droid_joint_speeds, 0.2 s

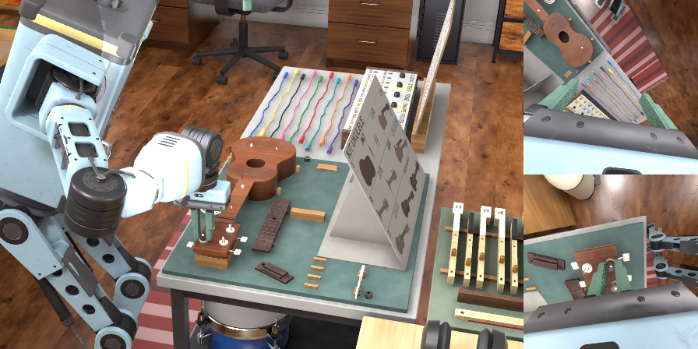R joints 85 72 -78 138 -106 87 165, 326 -293 884, 0 0 -100, -99 17 0, 16. L joints 151 58 -90 114 123 -110 87, 365 282 1210, 0 0 -100, -42 91 0, 110. Torso joints 438. Base. Camera 494 -1782 1878, -3 87 -49, 100 4 1

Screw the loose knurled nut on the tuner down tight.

[0.02, 0.01, 0.01, 0.02, 0.02, 0.02, -0.62, 0.72, 0.00, 0.01, 0.00, 0.01, 0.00, 0.00, 0.00, 0.00, 0.000, 0.000, 0.000, 0.00]
